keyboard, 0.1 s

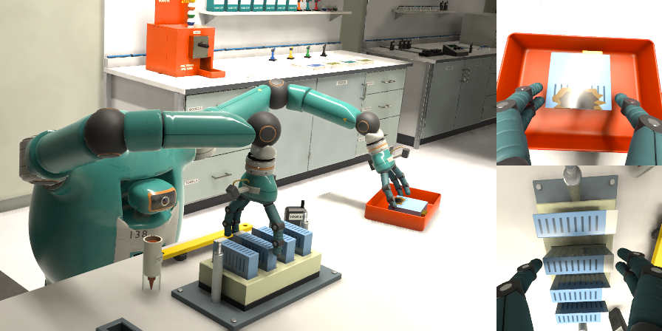R 53 553 1275, 0 100 0, -73 0 69, 112, tips 0 -65 146, 12 64 146, -12 64 147. L 488 633 1830, 46 86 -22, -45 1 -89, 107, tips 0 63 145, 12 -61 146, -12 -61 147. Base. Camera 676, 2 30 95, 100 -7 0

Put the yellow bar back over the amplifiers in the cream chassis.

R> a3 r17 w2 x5 thumb 0 4 0 index 0 -7 1 middle 0 -3 0 L> a4 r20 s2 q1 j1 x5 thumb 0 -4 0 index 0 5 0 middle 0 4 0
